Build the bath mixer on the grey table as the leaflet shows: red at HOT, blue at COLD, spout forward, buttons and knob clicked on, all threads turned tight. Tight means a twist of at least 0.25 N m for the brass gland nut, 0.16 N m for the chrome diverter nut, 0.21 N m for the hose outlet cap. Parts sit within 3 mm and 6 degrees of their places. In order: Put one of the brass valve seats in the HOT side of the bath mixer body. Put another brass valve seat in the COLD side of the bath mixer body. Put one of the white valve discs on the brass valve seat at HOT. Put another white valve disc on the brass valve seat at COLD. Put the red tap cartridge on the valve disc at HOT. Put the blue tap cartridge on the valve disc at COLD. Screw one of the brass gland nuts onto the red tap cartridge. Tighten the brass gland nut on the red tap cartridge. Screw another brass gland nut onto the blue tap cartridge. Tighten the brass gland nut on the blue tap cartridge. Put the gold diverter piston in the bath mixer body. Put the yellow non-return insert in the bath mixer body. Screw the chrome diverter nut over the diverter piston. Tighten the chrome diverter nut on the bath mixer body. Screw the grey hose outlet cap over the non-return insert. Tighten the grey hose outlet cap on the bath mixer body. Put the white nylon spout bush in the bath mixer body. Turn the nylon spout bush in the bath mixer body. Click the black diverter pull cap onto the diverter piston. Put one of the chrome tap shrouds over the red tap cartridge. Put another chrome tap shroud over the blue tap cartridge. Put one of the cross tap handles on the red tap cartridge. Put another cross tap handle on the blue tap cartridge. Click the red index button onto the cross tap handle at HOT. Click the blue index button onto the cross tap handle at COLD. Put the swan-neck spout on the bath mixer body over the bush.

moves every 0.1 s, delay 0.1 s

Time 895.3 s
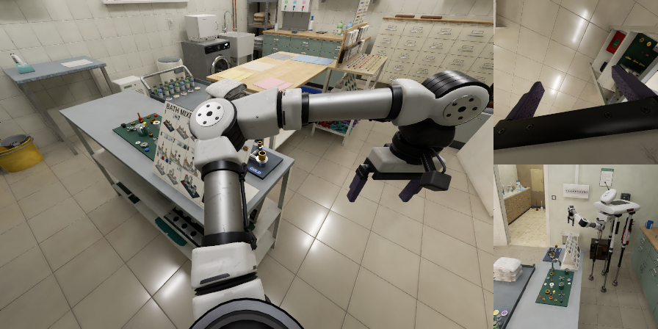C542 R572588319499600500400499499110e485548329

hold
R500497500
R500490500e500491500
R500482500e500482500
R500478500e500477500
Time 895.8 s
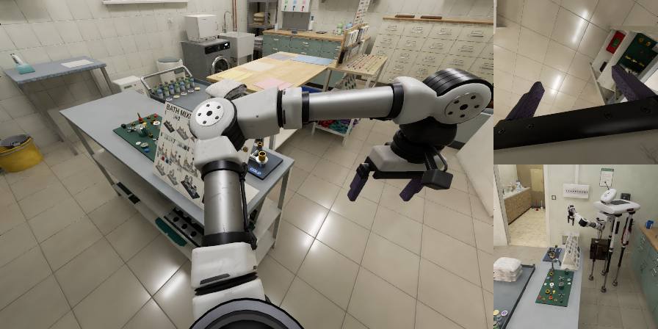C542 R572587319499600500400499499110e486549329

R500481500e500480500
R500488500e500487500
hold
hold
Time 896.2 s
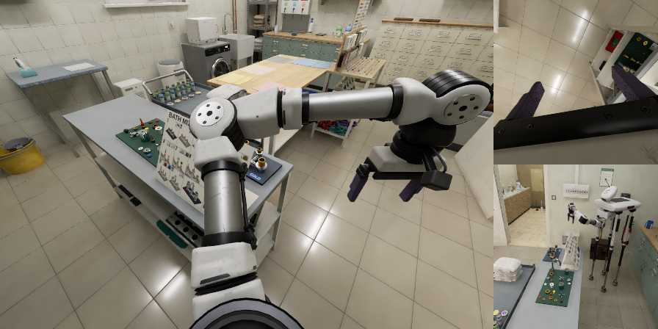C542 R572588319499600500400499499110e485548329

hold
hold
R495492502
R487485504
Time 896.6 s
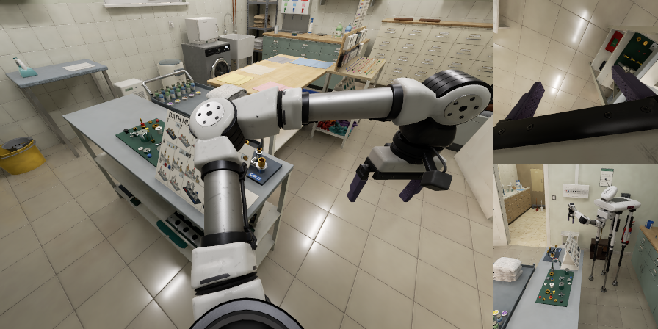C542 R572588319499600500400499499110e485548329

R472479509
R459478512
R449480516
R444482517e449496480
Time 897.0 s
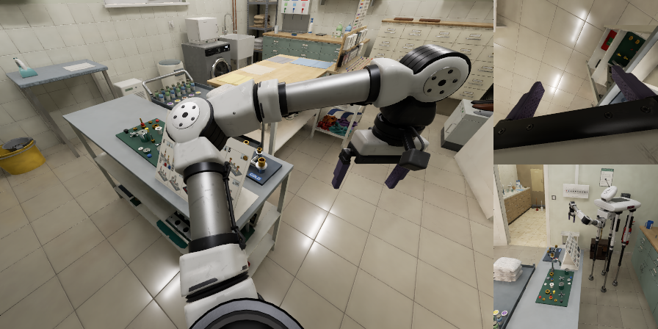C542 R560579323500600500400500499110e476547326

R443484517500500500500e447491473
R443483517e451495473
R443484517e454494469
R443484518e458495468
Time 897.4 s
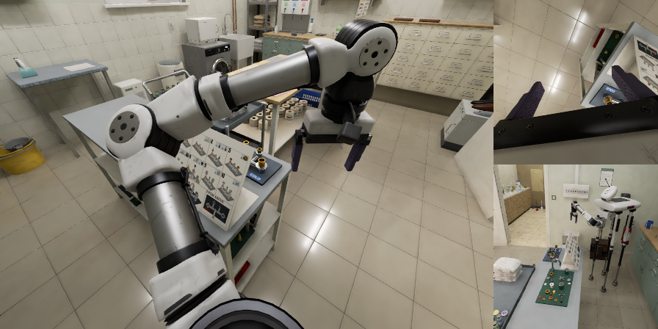C542 R537573329500600500400500499110e456546317

R443484517e462494466
R443484517500500500500e466494465
R445486517e471495467
R448489516e476491466
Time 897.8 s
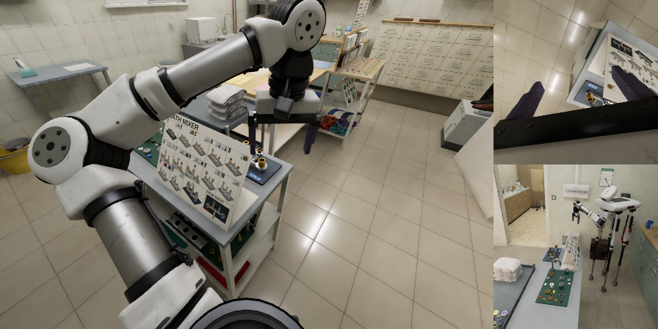C542 R513566336501600500400501499110e440544303

R460495512e482495474
R473501508e488500484
R487503504
hold
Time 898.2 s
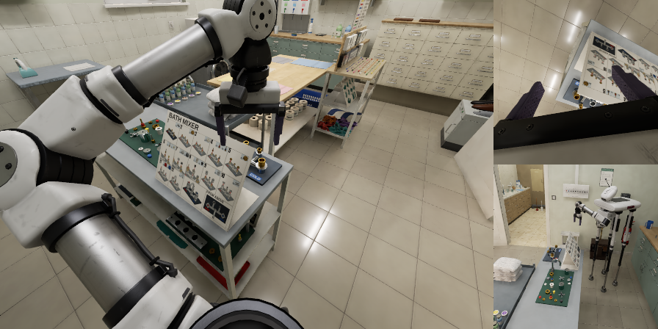C542 R499565340500600500400500499110e432542293

hold
hold
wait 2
B500501499
B501503498
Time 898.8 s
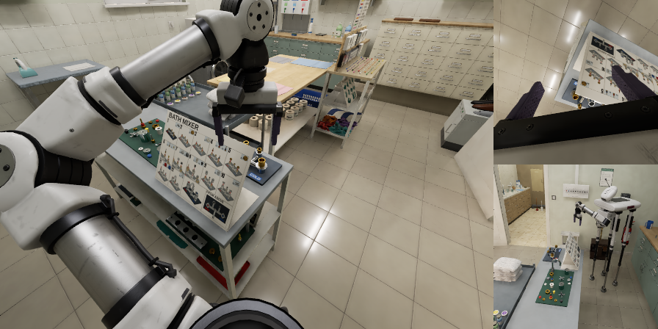C542 R498565340500600500400500499110e431543292

B502506497
B504509496
B505512494
B506515492
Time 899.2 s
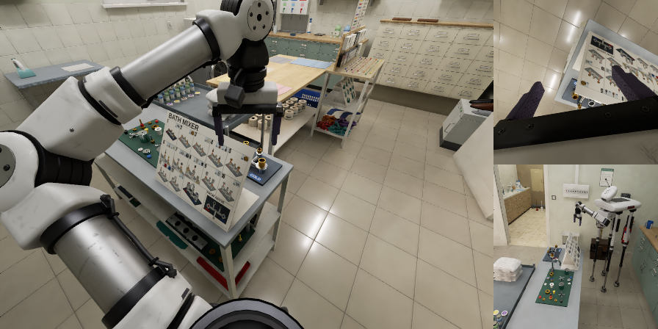C542 R498565340500600500400500499110e431543292

B506517491
B507519490
B508522489
B509524488
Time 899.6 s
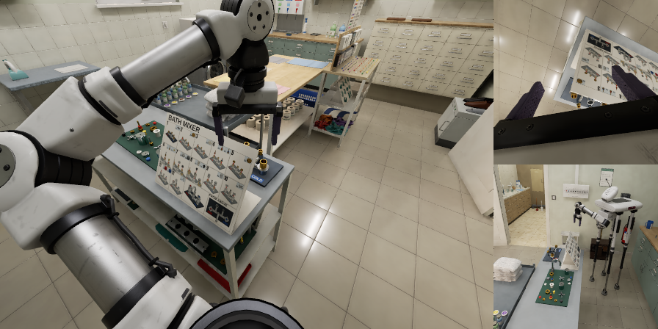C542 R498565340500600500400500499110e431543292

B510526487
B511528485
B512531484
B512533483
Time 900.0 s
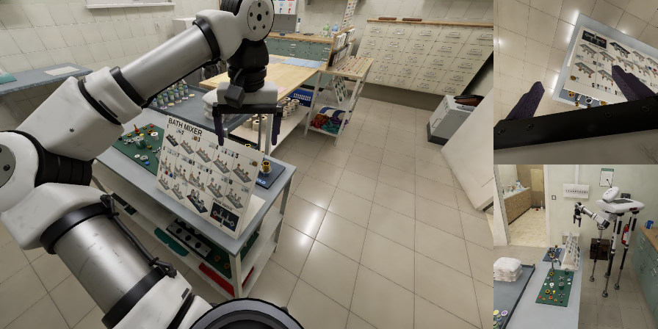C542 R498565340500600500400500499110e431543293

B513535482
B514537481
B515539480
B515540479
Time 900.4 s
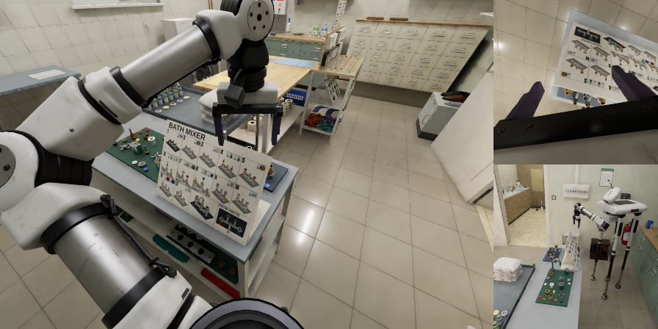C542 R498565340500600500400500499110e431543293

B516541478
B516542478
B517544478
B518545477
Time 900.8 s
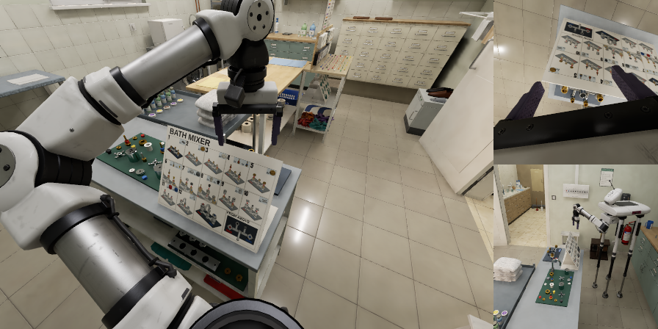C542 R498565340500600500400500499110e431543293

B518547476
B518547475
B518548475
B519548475
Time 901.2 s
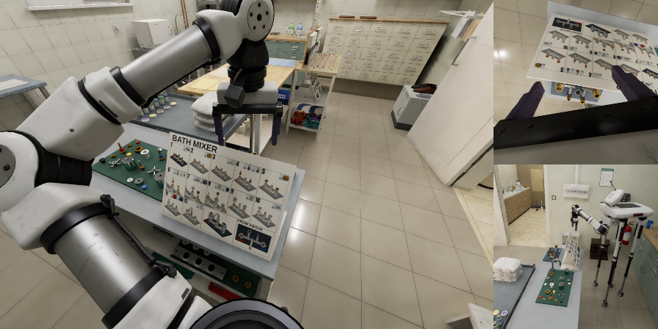C542 R498565340500600500400500499110e431543292

B519549475
B519549475
B519549475
B519549474
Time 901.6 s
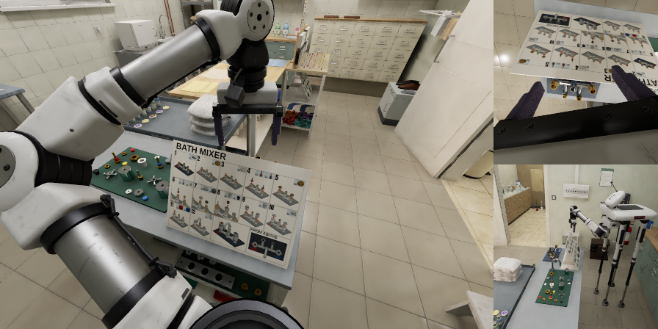C542 R498565340500600500400500499110e431543292

B519549474
B519548475
B519548476
B519547476
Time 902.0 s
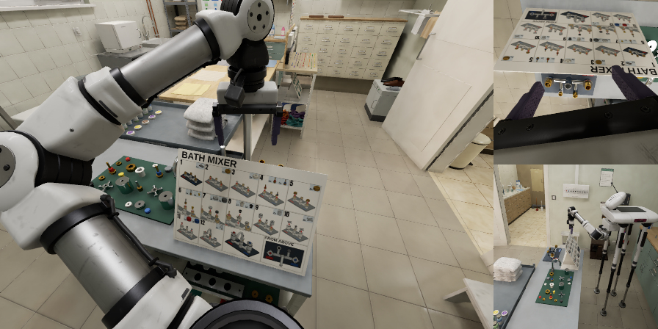C542 R498565340500600500400500499110e431543292

B518547475
B518546476
B517545477
B517544478
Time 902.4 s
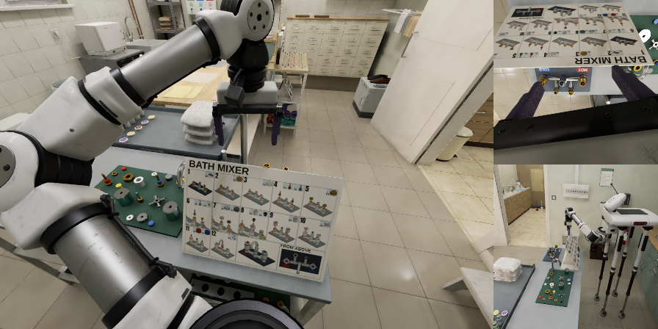C542 R498565340500600500400500499110e431543292

B516542478
B516541478
B515539479
B515538480
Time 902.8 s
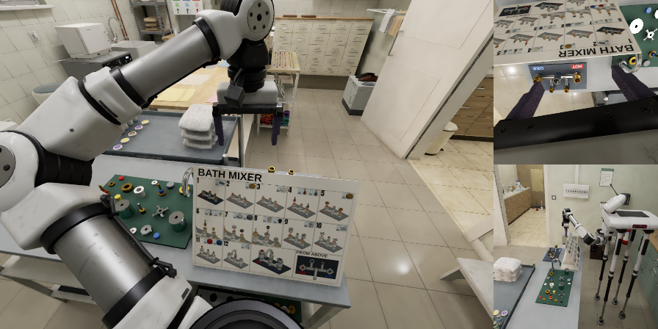C542 R498565340500600500400500499110e431543292

B514536482
B513534483
B512532483
B511530484
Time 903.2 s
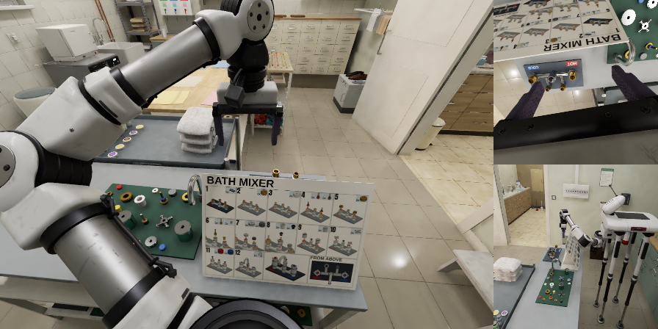C542 R498565340500600500400500499110e431543292

B511528485
B510526487
B509523488
B507521490
